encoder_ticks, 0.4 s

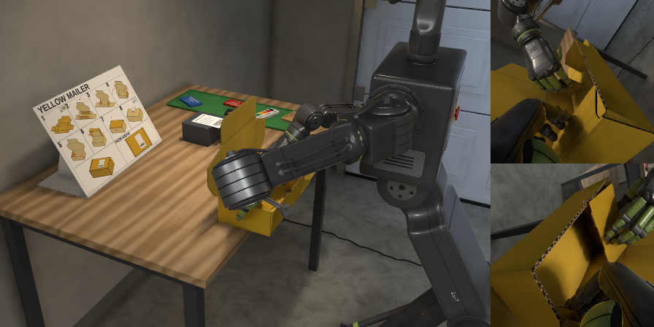R joints 22 40 -48 120 38 -59 -43, 412 -101 844, 52 -12 -85, 4 99 -12, 0, tips 15 36 124, 21 50 126, 4 45 122, -11 44 119, -28 49 109. L joints 82 55 -124 119 5 -9 32, 392 103 864, 43 -17 -89, -2 98 -20, 76, tips 15 -11 124, 21 -105 125, 4 -101 125, -13 -88 122, -27 -86 110. Torso joints 463. Base. Camera -104 1194 1655, 36 -80 -48, -91 -42 1
2293,2504,1503,3410,2481,1374,1553,0,15,36,124,21,50,126,4,45,122,-11,44,119,-28,49,109,2984,2675,639,3406,2108,1944,2416,76,15,-11,124,21,-105,125,4,-101,125,-13,-88,122,-27,-86,110,463,0,0,2048

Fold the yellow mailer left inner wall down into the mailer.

2295,2501,1493,3390,2501,1373,1543,0,20,73,106,18,28,115,5,40,120,-11,43,119,-28,49,109,2953,2662,655,3418,2036,1876,2360,72,15,-16,124,21,-104,125,4,-101,125,-12,-81,122,-28,-90,109,462,0,0,2048
